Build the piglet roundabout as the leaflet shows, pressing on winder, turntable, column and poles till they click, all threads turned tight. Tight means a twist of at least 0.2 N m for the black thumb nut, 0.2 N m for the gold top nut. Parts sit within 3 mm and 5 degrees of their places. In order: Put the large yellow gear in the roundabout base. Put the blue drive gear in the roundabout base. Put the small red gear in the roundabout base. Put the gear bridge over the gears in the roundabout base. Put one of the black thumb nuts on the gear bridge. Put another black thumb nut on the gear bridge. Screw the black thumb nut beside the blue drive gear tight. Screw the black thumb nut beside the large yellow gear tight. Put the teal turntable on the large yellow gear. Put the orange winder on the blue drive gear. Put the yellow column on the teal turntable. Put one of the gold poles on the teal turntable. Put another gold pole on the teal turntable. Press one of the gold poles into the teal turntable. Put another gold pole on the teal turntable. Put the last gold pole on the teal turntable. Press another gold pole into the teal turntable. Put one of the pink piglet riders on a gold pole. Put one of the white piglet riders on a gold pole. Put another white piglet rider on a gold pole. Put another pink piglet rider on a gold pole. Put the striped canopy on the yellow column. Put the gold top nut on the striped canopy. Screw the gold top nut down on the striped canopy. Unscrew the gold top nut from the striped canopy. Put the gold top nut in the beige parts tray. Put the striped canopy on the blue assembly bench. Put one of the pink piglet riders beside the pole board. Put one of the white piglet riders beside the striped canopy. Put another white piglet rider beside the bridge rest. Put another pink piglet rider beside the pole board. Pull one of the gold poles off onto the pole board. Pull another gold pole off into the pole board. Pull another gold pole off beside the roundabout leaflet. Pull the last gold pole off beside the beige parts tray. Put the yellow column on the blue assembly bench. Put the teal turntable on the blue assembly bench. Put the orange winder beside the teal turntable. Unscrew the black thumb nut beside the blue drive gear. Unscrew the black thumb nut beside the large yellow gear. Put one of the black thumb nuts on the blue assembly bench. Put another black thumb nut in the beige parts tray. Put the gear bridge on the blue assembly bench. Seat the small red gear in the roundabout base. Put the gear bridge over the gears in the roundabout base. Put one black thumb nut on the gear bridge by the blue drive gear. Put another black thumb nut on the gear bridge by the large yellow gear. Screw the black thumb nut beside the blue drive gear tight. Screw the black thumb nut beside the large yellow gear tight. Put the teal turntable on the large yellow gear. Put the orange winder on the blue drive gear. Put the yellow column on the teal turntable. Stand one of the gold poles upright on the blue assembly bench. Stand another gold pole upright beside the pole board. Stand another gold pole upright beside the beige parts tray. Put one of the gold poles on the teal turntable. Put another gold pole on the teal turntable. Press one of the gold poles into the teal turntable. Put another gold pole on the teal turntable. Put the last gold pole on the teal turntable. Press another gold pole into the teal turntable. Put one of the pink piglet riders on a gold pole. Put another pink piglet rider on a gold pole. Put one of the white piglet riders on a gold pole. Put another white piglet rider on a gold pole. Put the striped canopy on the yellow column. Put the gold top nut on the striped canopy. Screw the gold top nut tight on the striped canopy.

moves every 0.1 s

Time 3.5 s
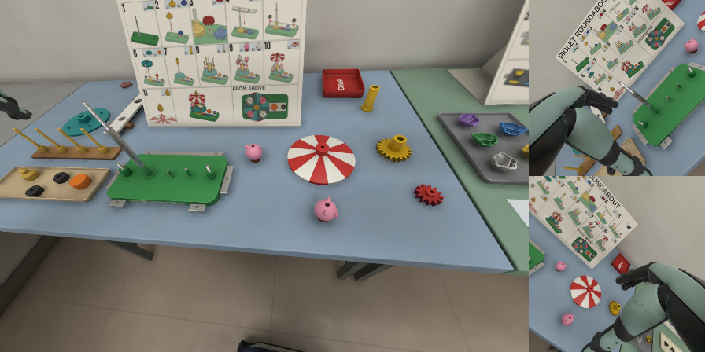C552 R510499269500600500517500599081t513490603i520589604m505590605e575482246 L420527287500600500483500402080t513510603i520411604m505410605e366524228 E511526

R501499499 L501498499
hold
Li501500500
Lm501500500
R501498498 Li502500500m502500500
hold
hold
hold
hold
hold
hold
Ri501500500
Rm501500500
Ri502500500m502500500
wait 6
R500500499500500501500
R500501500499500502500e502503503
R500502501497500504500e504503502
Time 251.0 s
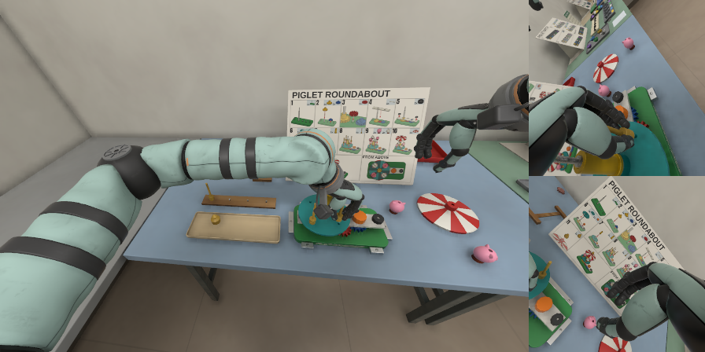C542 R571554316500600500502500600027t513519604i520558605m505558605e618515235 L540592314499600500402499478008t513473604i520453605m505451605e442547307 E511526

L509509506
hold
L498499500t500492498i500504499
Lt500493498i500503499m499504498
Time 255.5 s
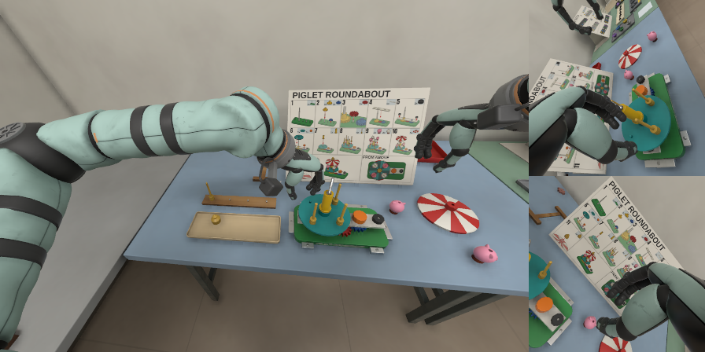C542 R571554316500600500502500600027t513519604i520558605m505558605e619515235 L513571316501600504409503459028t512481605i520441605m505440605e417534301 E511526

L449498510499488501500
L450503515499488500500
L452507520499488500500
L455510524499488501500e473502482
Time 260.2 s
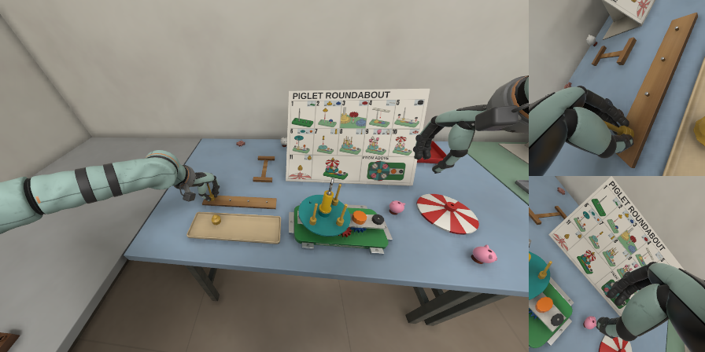C542 R571554316500600500502500600027t513519604i520558605m505558605e619515235 L452611352500600500446500416009t513471604i520450605m505450605e386549283 E511526

Lt501489497i499506498
L501492499
L501480499
L510474497500503500500e504489504
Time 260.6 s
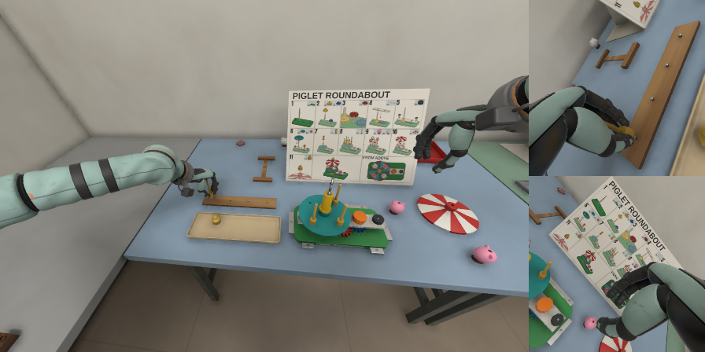C542 R571554316500600500502500600027t513519604i520558605m505558605e619515235 L452606352500600500446500416008t513471604i520451605m505450605e386548283 E511526

L527476493500508500500e510493510
L539479490500512500500e516497515
L545481489500514500500
L547483488500514500500
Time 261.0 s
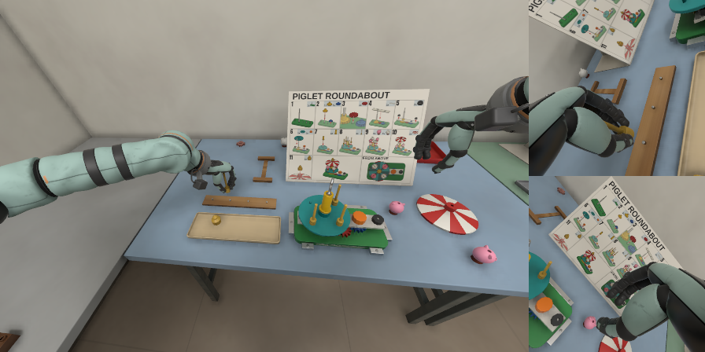C542 R571554316500600500502500600027t513519604i520558605m505558605e619515235 L470598348500600500431500427008t513471604i520451605m505450605e392545288 E511526

L546485488500514500500
L546486488500514500500
L547488488500514500500
L547490488500514499500
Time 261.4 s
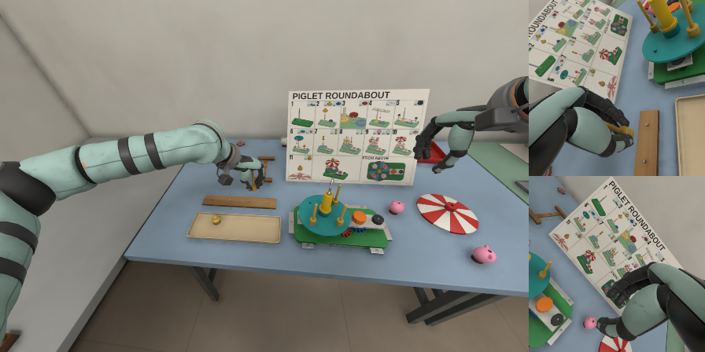C542 R571554316500600500502500600027t513519604i520558605m505558605e619515235 L490593343499600500417499444008t513471604i520451605m505450605e403546297 E511526

L547492487500514499500
L547494487500514500500
L547496488500514500500
L547497488500514499500
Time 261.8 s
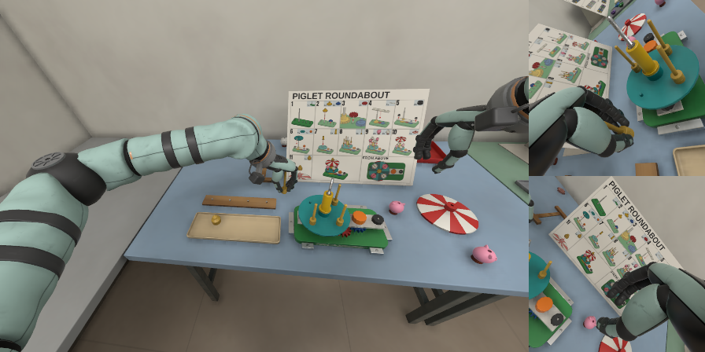C542 R571554316500600500502500600027t513519604i520558605m505558605e618515235 L511591338499600499407499463008t513471604i520451605m505450605e419547303 E511526

L547498487501514499500
L540501489501511499500
L527507492500508499500
L513508495
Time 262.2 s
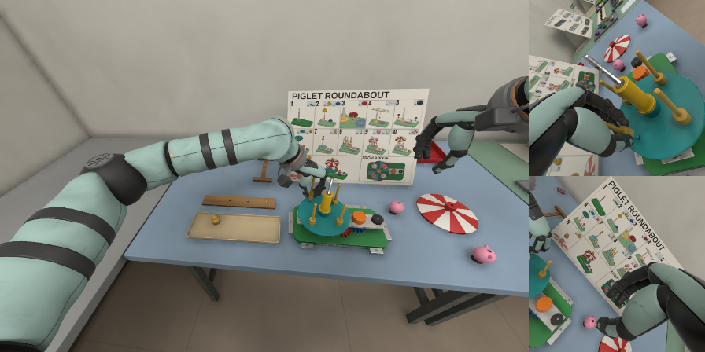C542 R571554316500600500502500600027t513519604i520558605m505558605e618515235 L526594334499600499402499478008t513471604i520451605m505450605e434551306 E511526

L503503498501501500500
hold
hold
L499499499500500499500
